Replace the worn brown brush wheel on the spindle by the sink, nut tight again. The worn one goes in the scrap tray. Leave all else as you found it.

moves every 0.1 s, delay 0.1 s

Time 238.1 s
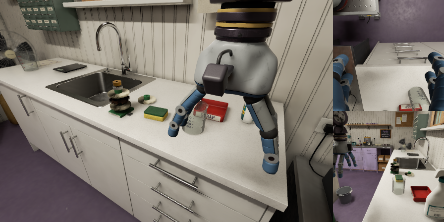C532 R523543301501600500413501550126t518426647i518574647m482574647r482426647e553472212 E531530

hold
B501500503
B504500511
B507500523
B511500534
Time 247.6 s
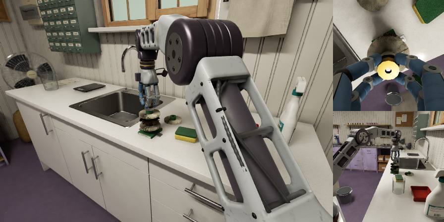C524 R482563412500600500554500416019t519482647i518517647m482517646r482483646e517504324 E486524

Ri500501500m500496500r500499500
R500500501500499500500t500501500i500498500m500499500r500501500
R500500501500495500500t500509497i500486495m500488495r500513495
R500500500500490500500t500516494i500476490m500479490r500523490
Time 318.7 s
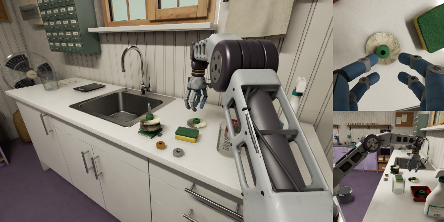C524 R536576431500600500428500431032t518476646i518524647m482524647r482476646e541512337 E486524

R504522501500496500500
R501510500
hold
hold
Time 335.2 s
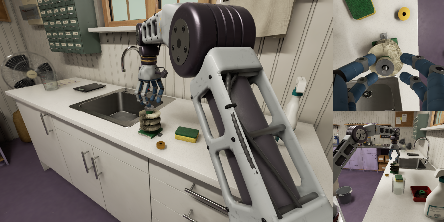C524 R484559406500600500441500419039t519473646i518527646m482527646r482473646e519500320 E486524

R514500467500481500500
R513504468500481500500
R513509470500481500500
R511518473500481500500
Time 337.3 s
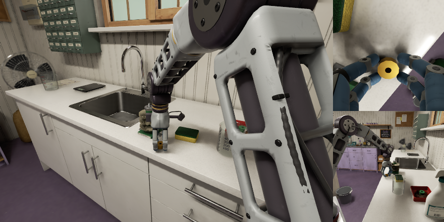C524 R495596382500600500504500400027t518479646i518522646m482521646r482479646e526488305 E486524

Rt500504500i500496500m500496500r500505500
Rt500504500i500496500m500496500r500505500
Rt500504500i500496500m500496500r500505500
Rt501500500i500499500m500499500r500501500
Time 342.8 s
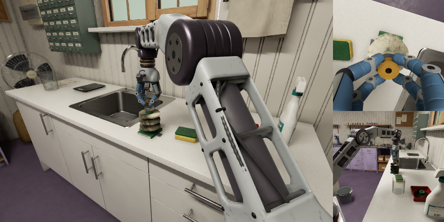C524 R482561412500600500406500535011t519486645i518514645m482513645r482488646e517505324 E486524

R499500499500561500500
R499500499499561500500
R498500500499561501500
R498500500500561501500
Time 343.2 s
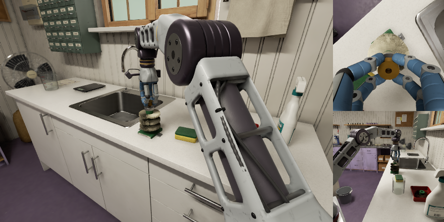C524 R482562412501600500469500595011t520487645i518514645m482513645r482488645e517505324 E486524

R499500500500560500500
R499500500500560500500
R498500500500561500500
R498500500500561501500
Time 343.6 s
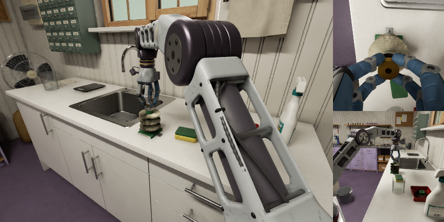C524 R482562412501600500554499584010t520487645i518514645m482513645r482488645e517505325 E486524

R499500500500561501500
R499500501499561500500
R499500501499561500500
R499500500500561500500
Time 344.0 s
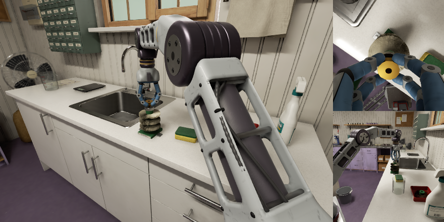C524 R482562412501600499600499510010t520487645i518514645m482513645r482489645e517505325 E486524

R499500500500561500500
R499500500500561500500
R500500500499557500500
R500500500499536500500
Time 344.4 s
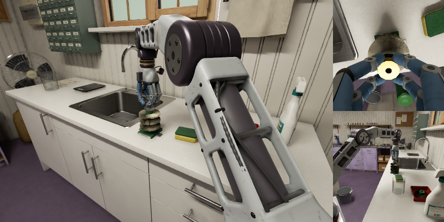C524 R482562412500600500570500429010t520487645i518514645m482513645r482489645e517505325 E486524

R500500500500513500500
hold
R500500500500500500500
Rr500516493
R500501500500497500500t499504498i500490496m500491496r500510495
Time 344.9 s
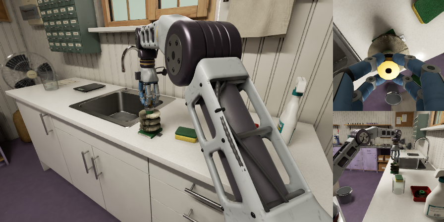C524 R482562412500600499553500416010t520487645i518514645m482513645r482489645e517505325 E486524

R500501500500494500500t499496500i500501499m500502500r500498499
R500500500500492500500t499491502i500508501m500509502r500490501
R500500500500486500500t499490502i500509502m500511502r500489502
R500500500500470500500t499492502i500509502m500510502r500489502
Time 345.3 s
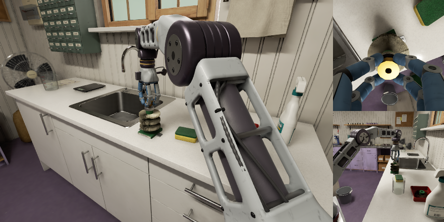C524 R482562412500600499560500420017t519483645i518517645m482515645r482485645e517505325 E486524

R500500500500453500500t499497501i500504501m500505501r500495501
R500500500501444500500t499500500i500501500m500501500r500499500
R500500500501441500500i500499500
R500500500501440500500
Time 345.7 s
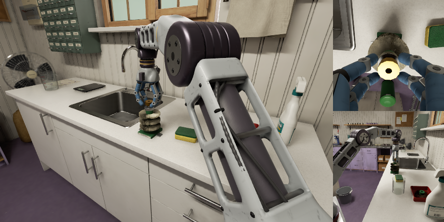C524 R482562412500600499595499469032t518476647i518524647m482524647r482476647e517505325 E486524

R500500500500440500500t501500500
R500500500500440500500
R500500500500440500500
R500500500500439500500
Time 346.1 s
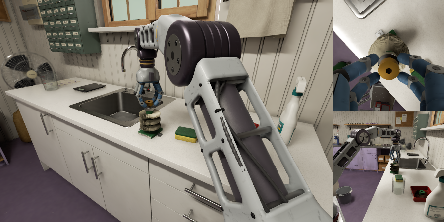C524 R482562412501600500584499554030t519477647i518523647m482523647r482476647e517505325 E486524

R500500500501439500500
R500500500501440501500
R500499500500440500500
R500500501500440500500
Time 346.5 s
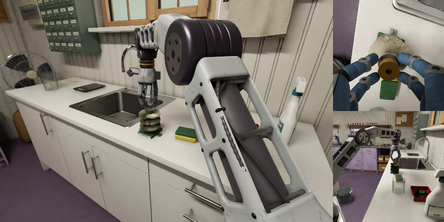C524 R482562412500600501510499600030t519477647i518523647m482523647r482476647e517504324 E486524

R499500500500440500500
R500500500501440500500
R500500500501439500500
R501499500500440500500
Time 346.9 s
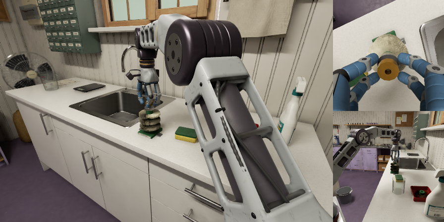C524 R481562412500600501429500570030t519477647i518523647m482523647r482476647e517504324 E486524

R500500500500440500500
R500500500501440500500
R500500500501440500500
R500499500500439500500
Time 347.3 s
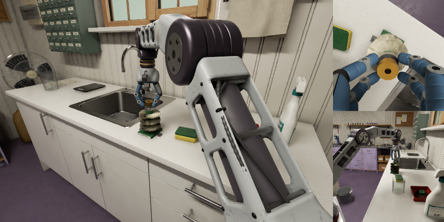C524 R482562412500600500401500488030t519477647i518523647m482523647r482476647e517504324 E486524

R500500500500439500500
R500500500501440500500
R500500500501440500500
R500500500501440500500
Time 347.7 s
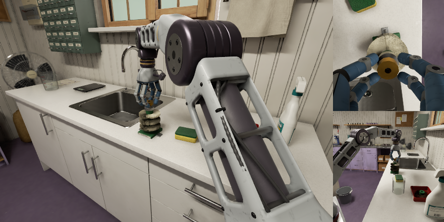C524 R482562412499600500448500415030t519477647i518523647m482523647r482476647e517505325 E486524

R500500500500444500500
R500500500500464500500
hold
hold
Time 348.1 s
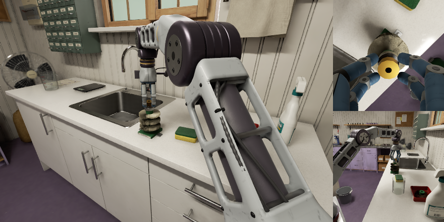C524 R481562412500600499519499402030t519477647i518523647m482523647r482476647e517505325 E486524

hold
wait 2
R501500500
hold
hold
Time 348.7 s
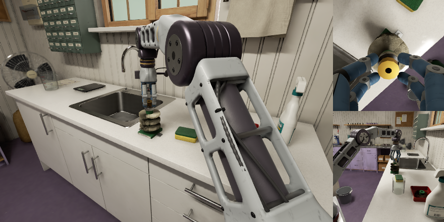C524 R482562412500600499521500402030t519477647i518523647m482523647r482476647e517505325 E486524

hold
Rt500504500i500496500m500496500r500504500
R500500500500502500500t500506500i500494500m500495500r500506500
R500500500500504500500t500506500m500495500r500506500
R500500500500505500500t500506500i500494500m500495500r500506500
R500500500500507500500i500495500m500495500r500505500
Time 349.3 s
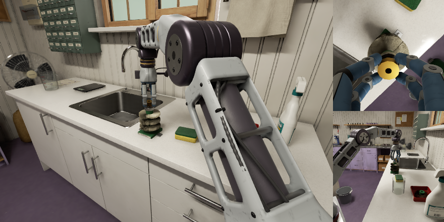C524 R482562412499600499517500401019t519483647i518518647m482519647r482482647e517505325 E486524

R500500500500513500500t500502499i500497499m500497499r500503499
R500500500500530500500t500505497i500493497m500494497r500507497
R500500500500547500500t500507497i500491496m500491496r500508496
R500500500499556500500i500492497m500492497
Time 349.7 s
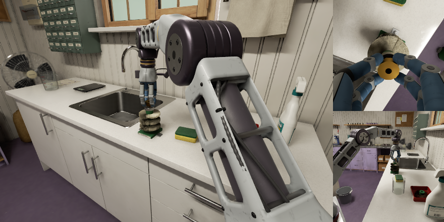C524 R482562412499600500484500401013t519485646i518515646m482516646r482485646e517505325 E486524

R500499500499559500500i500492497m500492497r500508497
R500499500499560500500t499506498i500491497m500491497r500509497
R500499500500560500500t499507497i500489496m500490496r500511496
R500499500500561500500m500489496
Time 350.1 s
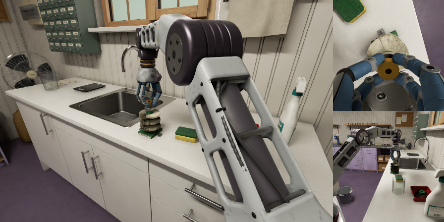C524 R482562412499600500414499449011t519487646i518514646m482515646r482486646e517505325 E486524

R500499500499561500500i500489495
R500499500499560500500
R500499500499560500500m500490496
R500499500500560500500
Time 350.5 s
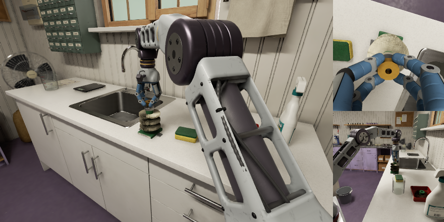C524 R482562412500600500406500535011t519487646i518514646m482514645r482486646e517504324 E486524

R500499500500561500500
R500499500499561500500
R500499500499560500500
R500499500500560500500
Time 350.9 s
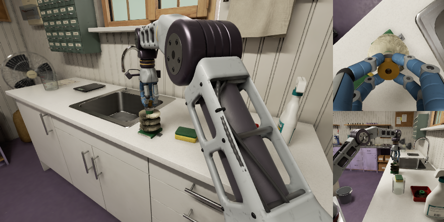C524 R482562412500600500469500595011t519487646i518513646m482514645r482486646e517505325 E486524

R500499500500561500500
R500499500500561501500
R500499500500560501500
R500499500499560500500
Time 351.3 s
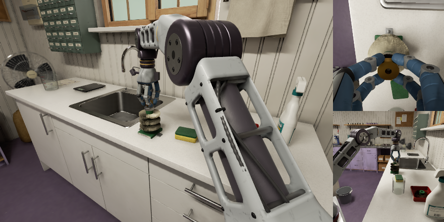C524 R482562412500600500555500583011t519487646i518513646m482514645r482486646e517505325 E486524

R500499500499560500500
R500499500500560500500
R500499500500561500500
R500499500499561500500
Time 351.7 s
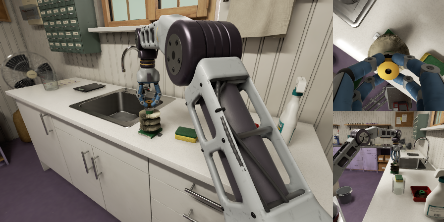C524 R482562412500600500600500510010t519487646i518513646m482514645r482486646e517505325 E486524

R500499500499560500500
R500499500500560500500
R500499500500557500500
R500499500500536500500
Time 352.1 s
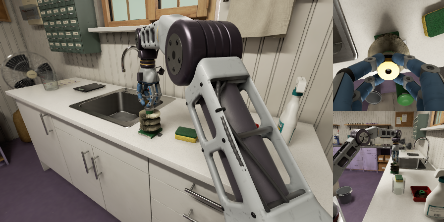C524 R482562412500600500570500429010t519487646i518513646m482514645r482486646e517505325 E486524

R500499500500513500500t499505498i500492497m500492497r500509496
Ri500493497m500494498r500507497
Rt499504498
Ri500493498
hold
hold
R500498500
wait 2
R500498500500497500500t500503499i500494498m500495498r500506498
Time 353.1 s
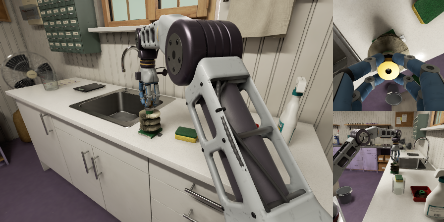C524 R482562412500600500553500415011t519486646i518514646m482515646r482486646e517505325 E486524

R500498500500494500500t500498500i500500499m500500499r500500499
R500499500500491500500t499493501i500507500m500506501r500493500
R500499500500486500500t499491501i500508501m500508501r500492501
R500499500500470500500t499492501i500508501m500508501r500492501
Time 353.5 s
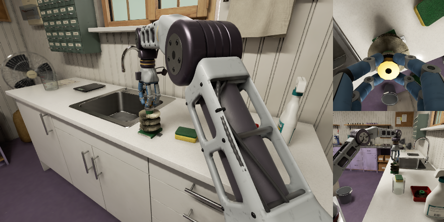C524 R482562412500600500560500420016t519484646i518516646m482517646r482484646e517505325 E486524

R500500500500453500500t500496500i500504500m500504500
R500501500501444500500t500499500r500498500
R500501500501441500500
R500500500500440500500
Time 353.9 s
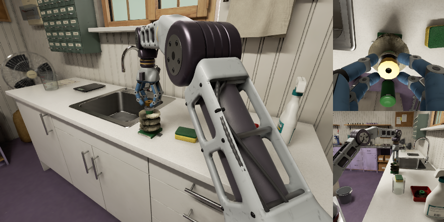C524 R482562412500600500595500469030t518476647i518523647m482523646r482477647e517505325 E486524

R500500500500440500500
R500500500501440500500
R500500500501440500500
R500501500500440500500
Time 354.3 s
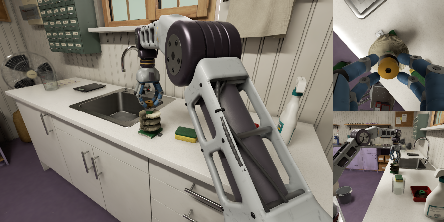C524 R482562412500600500584500554030t518477647i518523646m482523646r482477647e517505325 E486524

R500500500500440500500
R500500500501440500500
R500500500501439500500
R500500500500439500500
